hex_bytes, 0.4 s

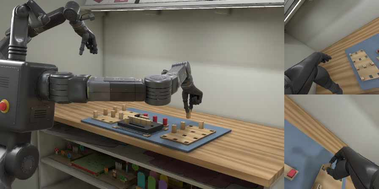R 227 365 1515, 0 100 0, 64 0 77, 4, tips 15 32 124, 16 58 126, 6 44 70, -10 40 62, -21 40 56. L -266 121 1676, 0 100 0, -47 0 -88, 96, tips 15 12 123, 21 -106 124, 4 -106 125, -13 -107 122, -28 -104 102. Base. Camera 466, 0 19 98, 100 -2 0

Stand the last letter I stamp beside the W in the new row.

AD14C179D80A7F181BFFF8008008008008008008018027D78018007D880780D7E3800800800800800800000800800800800800800800800800800800800800800800800800800
